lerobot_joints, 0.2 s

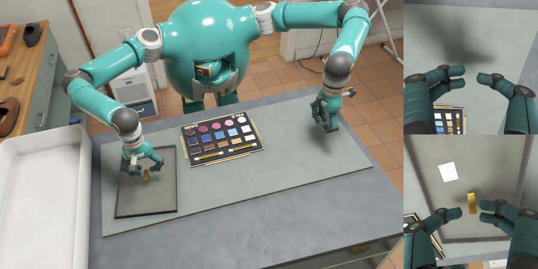R joints 98 79 -62 92 -83 96 -43, 539 -334 54, 0 1 -100, -19 -98 -1, 26, tips 0 -22 130, 12 21 131, -12 21 130. L joints 121 73 -86 90 -74 90 42, 552 257 87, -1 0 -100, 100 -1 -1, 17, tips 0 18 129, 12 -17 130, -12 -16 130. Torso joints 400. Base. Camera 1187 -213 877, -67 8 -74, 22 97 -10
{"right_j1.pos": 98.1, "right_j2.pos": 79.5, "right_j3.pos": -61.6, "right_j4.pos": 91.7, "right_j5.pos": -83.4, "right_j6.pos": 95.5, "right_j7.pos": -43.1, "right_grip.pos": 21, "right_thumb_x.pos": 0.0, "right_thumb_y.pos": -22.1, "right_thumb_z.pos": 129.5, "right_index_x.pos": 11.5, "right_index_y.pos": 20.7, "right_index_z.pos": 130.6, "right_middle_x.pos": -11.5, "right_middle_y.pos": 21.1, "right_middle_z.pos": 130.5, "left_j1.pos": 121.3, "left_j2.pos": 72.6, "left_j3.pos": -86.4, "left_j4.pos": 89.6, "left_j5.pos": -73.6, "left_j6.pos": 89.6, "left_j7.pos": 42.4, "left_grip.pos": 13, "left_thumb_x.pos": 0.0, "left_thumb_y.pos": 17.8, "left_thumb_z.pos": 129.3, "left_index_x.pos": 11.5, "left_index_y.pos": -16.5, "left_index_z.pos": 130.4, "left_middle_x.pos": -11.5, "left_middle_y.pos": -16.1, "left_middle_z.pos": 130.5, "t1.pos": 400.1, "forward.pos": 0.0, "left.pos": 0.0, "turn_left.pos": 0.0}

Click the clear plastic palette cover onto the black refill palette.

{"right_j1.pos": 97.4, "right_j2.pos": 79.7, "right_j3.pos": -61.8, "right_j4.pos": 92.1, "right_j5.pos": -84.1, "right_j6.pos": 94.9, "right_j7.pos": -45.2, "right_grip.pos": 21, "right_thumb_x.pos": 0.0, "right_thumb_y.pos": -22.9, "right_thumb_z.pos": 129.1, "right_index_x.pos": 11.5, "right_index_y.pos": 21.3, "right_index_z.pos": 130.8, "right_middle_x.pos": -11.5, "right_middle_y.pos": 21.4, "right_middle_z.pos": 131.0, "left_j1.pos": 121.3, "left_j2.pos": 72.5, "left_j3.pos": -86.4, "left_j4.pos": 89.6, "left_j5.pos": -73.6, "left_j6.pos": 89.6, "left_j7.pos": 42.4, "left_grip.pos": 13, "left_thumb_x.pos": 0.0, "left_thumb_y.pos": 17.0, "left_thumb_z.pos": 129.3, "left_index_x.pos": 11.5, "left_index_y.pos": -16.6, "left_index_z.pos": 130.3, "left_middle_x.pos": -11.5, "left_middle_y.pos": -16.2, "left_middle_z.pos": 130.4, "t1.pos": 400.1, "forward.pos": -0.1, "left.pos": 0.2, "turn_left.pos": 0.0}
